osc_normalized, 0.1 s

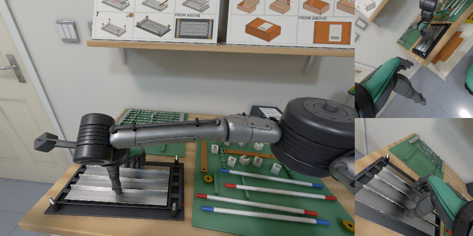R 505 98 856, -4 3 -100, 99 -13 -5, 66, tips 15 4 125, 21 85 125, 4 86 125, -13 86 122, -27 84 109. L 305 387 1011, 0 1 -100, -86 50 1, 96, tips 15 12 123, 21 -106 124, 4 -106 125, -13 -107 122, -28 -104 102. Base. Head -6 14. Camera 217 -10 1198, 86 -10 -49, -10 -99 3

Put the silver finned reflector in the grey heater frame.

[0.001, -0.008, 0.000, 0.000, 0.000, 0.000, -0.08, 0.000, 0.000, 0.000, 0.000, 0.000, 0.000, 0.000, 0.000, 0.000, 0.000, 0.000, 0.000, 0.000, 0.000, 0.000, 0.000, 0.000, 0.000, 0.000, 0.000, 0.000, -1.00, 0.000, 0.000, 0.000, 0.000, 0.000, 0.000, 0.000, 0.000, 0.000, 0.000, 0.000, 0.000, 0.000, 0.000, 0.000, 0.000, 0.000, 0.000, 0.000, 0.000]
